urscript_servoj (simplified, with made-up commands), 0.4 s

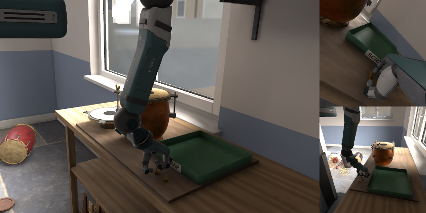R joints 5 96 104 -57 0, 424 -17 797, 0 0 -100, 100 -9 0, 13, tips 18 27 107, 17 67 108, 7 44 74. Torso joints 938. Camera -34 -671 1274, 55 78 -30, 82 -57 4
servoj([0.0887, 1.6673, 1.8148, -0.9863, 0.0020])
rq_move(221)
set_thumb([0.018, 0.027, 0.107])
set_index([0.017, 0.067, 0.108])
set_middle([0.007, 0.044, 0.074])
set_torso([0.938])

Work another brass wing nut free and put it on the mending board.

servoj([0.0884, 1.4426, 2.0604, -1.0081, 0.0022])
rq_move(220)
set_thumb([0.018, 0.027, 0.106])
